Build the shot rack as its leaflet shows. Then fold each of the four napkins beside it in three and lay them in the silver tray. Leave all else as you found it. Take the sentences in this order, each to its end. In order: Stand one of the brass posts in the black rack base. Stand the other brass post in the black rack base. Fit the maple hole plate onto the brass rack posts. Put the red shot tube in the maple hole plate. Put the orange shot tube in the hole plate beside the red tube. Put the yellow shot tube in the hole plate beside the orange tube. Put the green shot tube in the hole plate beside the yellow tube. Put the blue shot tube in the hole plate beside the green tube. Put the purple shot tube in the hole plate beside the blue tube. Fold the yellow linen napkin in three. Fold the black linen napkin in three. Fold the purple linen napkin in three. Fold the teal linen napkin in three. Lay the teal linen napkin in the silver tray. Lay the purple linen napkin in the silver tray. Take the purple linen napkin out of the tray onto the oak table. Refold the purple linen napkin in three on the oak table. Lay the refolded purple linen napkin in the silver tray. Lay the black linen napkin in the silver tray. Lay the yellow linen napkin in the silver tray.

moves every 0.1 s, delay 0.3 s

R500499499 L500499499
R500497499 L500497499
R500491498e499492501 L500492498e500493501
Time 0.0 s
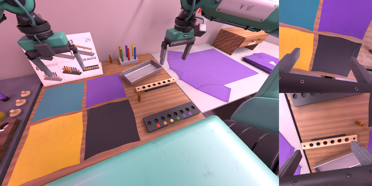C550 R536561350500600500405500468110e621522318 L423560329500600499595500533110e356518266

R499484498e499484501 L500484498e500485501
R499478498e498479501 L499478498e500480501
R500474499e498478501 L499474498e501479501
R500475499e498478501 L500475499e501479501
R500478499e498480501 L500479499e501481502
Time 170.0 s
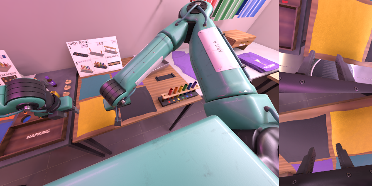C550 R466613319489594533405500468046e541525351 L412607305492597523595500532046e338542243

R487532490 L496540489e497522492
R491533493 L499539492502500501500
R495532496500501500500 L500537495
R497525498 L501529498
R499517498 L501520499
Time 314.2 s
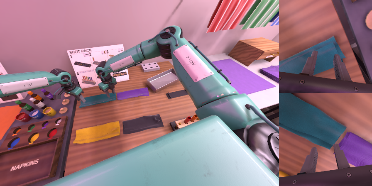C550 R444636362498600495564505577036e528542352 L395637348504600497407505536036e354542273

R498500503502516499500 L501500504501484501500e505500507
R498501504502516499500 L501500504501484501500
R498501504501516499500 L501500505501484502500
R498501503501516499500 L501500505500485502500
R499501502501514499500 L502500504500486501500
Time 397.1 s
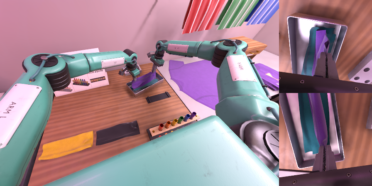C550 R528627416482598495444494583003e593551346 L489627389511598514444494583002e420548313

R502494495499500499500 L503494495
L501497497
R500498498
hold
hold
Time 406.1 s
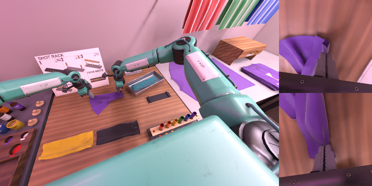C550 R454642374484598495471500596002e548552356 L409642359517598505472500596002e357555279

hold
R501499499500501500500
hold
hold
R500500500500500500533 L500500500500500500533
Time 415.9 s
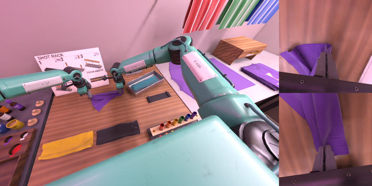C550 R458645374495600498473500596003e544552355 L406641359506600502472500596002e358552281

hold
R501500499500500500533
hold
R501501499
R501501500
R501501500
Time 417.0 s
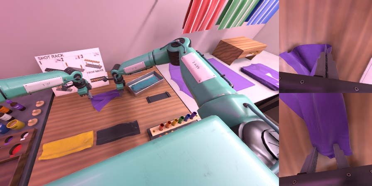C550 R458648374495600498473500596036e543553355 L406642358506600502472500596002e359553281

R502489498
R502488498
R501489497
R501491497
R501493497
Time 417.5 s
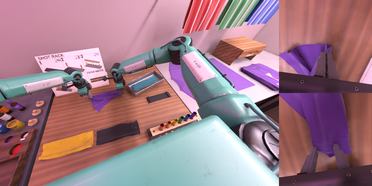C550 R458645374495600498473500596036e544551355 L406642358506600502472500596002e359553281

hold
hold
R501499499
hold
R501499499500500500496
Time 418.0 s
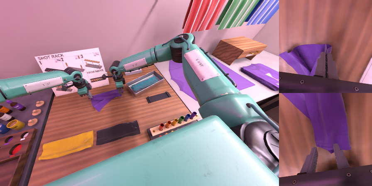C550 R458641373495600499473500596036e545549355 L406642359506600502472500596002e359553281

R499500499502500501500
R497501499504500502496
R496501499506500502500
R494502499508500502500
R495504499508500502500e492496499
R496506499507500502500e493499499
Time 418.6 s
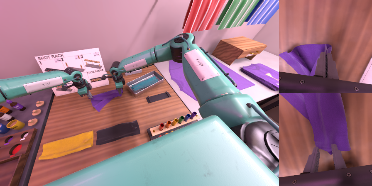C550 R457642373493600502473496596027e545549355 L406642358506600502472500596002e359553281

R498507499e495501499
R499508498501500501500 Le502499502
R500507499
R502508499
R501506499500500500497
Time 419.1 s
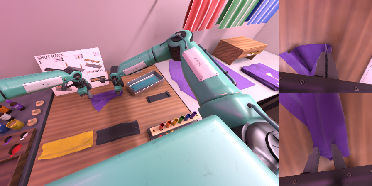C550 R455644373491599513473485595027e542546355 L406641359506600502472500596002e359553281

R500503500500500500508
R501501500
hold
hold
hold
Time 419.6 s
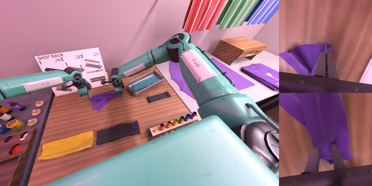C550 R455648373491599513473485595025e541548355 L406641359506600502472500596002e359552281

hold
R502501498
R503501496
R504500494
R505500493
R506500492
R506500491
R506500491
R506500491
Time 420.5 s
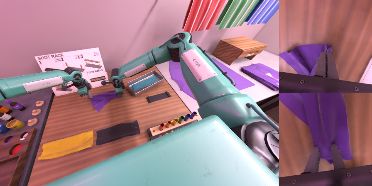C550 R456648371490599513473485595025e542548355 L406641359506600502472500596002e359552281

R506500491
R506500492
R505500494
R503500496
R502500498
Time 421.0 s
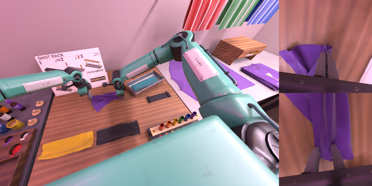C550 R458648367490599513473485595025e544547355 L406641359507600502472500596002e359552281

hold
hold
R501500499502500500500
R501500498503500501500
R501499498504500501500
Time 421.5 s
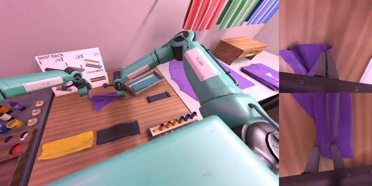C550 R459648365490599513473485595025e545546355 L406641359507600502472500596002e359552281

R502499499506500502500
R501499499507499502500
R501499499507500502500
R501499499508500502500
R501499499508500502500
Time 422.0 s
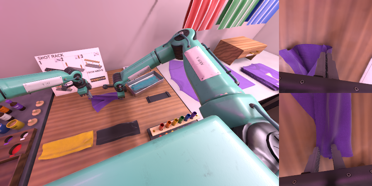C550 R459647365488597521473477594025e545545355 L406641359507600502472500596002e359552281

R501499499507500502500
R501499499506500502500e498499500
R501500499505500502500
R501500499504500502500
R502500498 L501499497
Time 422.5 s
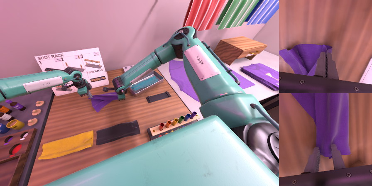C550 R459647365485593533474464590025e544543355 L406641359507600502472500596002e359552281

R502501496 L502499495
R503501493 L503499493501500499500
R504500491 L504499490
R504500490 L505499489500500499500
R504501490 L505499489500500499500
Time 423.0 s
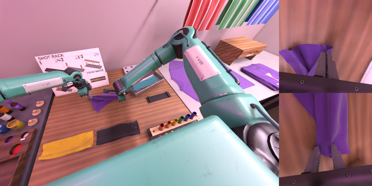C550 R460647364483591537475459588025e544543355 L406642357507600502472500596002e358552281

R504501491e496498499 L504499489
R503500491e496497499 L504499489500500499500
R503500492e499503500 L504499492
R502500495e499502500 L503499494500500499500
Re499502500
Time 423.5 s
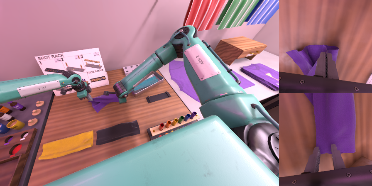C550 R461646359483591538475459588025e544542355 L408642352509600503472500596002e355552277

R501500498
hold
hold
R500501500499500499500
R500501500497500499500
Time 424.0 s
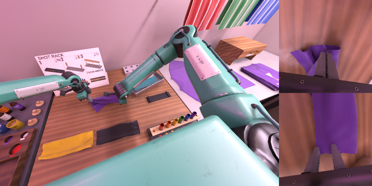C550 R462646358483591537475459588025e545542355 L409641350510599503472500596002e354552276

R500502500494500498500
R500502500492500498500
R500502500491500498500
R500502501491500498500
R500502500491500497500
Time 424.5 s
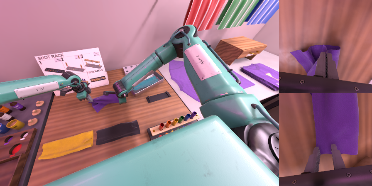C550 R461647358486594532474466590025e544542355 L409641350510599503472500596002e354552276

R500502500490500497500
R500502501490500498500
R500502501491500498500
R500502500492499497500
R500501500492499497500
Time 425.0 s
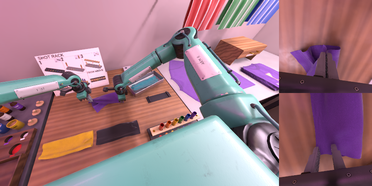C550 R461648358490599514473484595026e545544355 L409641350510599503472500596002e354552276

R500501500493500498500
R500501500495500499500e497504500
hold
hold
hold
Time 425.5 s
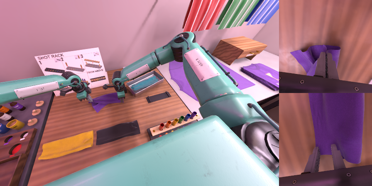C550 R461649358495600500472498596025e546548355 L409641350510599503472500596002e354552276

hold
R500500499500500501496
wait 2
R501500499500500500496
hold
R500500499500500500496
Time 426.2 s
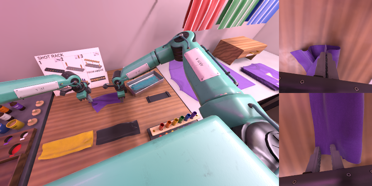C550 R461648358494600499472500596021e545547355 L409641350510599503472500596002e354552276

hold
R500500499500500500496
hold
R500500499500500500497
hold
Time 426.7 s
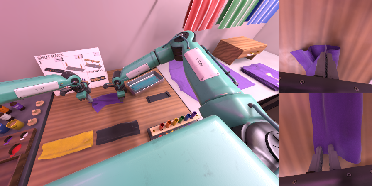C550 R461648358495600499472500596013e545547355 L409641350510599503472500596002e354552276

R501500499500500501497
hold
hold
R500500499
hold
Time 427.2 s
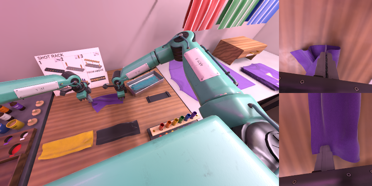C550 R461648358495600499473500596000e545547355 L409641350510599503472500596002e354552276

hold
R500496499
R500492498501500500500
R500493499
hold
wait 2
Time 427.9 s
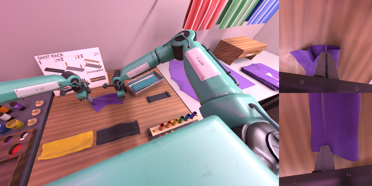C550 R461647358495600500473499596000e546546355 L409641350510599503472500596002e354552276

R500497495501500500536
R500496491
R501497490
R503500492
R503502495
R501504497
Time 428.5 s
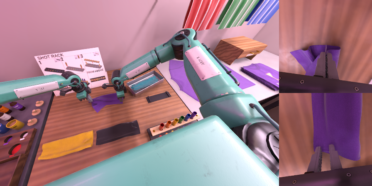C550 R461646356495600501473498596028e545545355 L409641350510599503472500596002e354552276

R501505498
R501504499
R501503500
R501502500
R501501499
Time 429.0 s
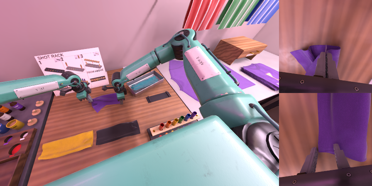C550 R461647354495600500473498596036e545545355 L409641350510599503472500596002e354552276

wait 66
R501500499500500500496
hold
R501500499500500500496
R501500499500500501496
hold
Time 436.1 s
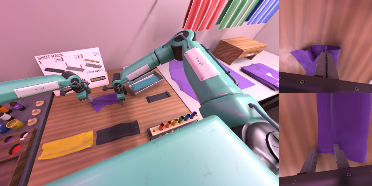C550 R461648354495600501473498596036e545546355 L409641350510599503472500596002e354552276

R501500499500500500496
hold
R500500499500500500496
hold
R501500499500500500496
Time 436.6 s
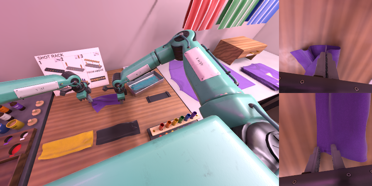C550 R462648354494600501473498596024e545546355 L409641350510599503472500596002e354552276

hold
R501500500500500500496
hold
R501500499500500500497
hold
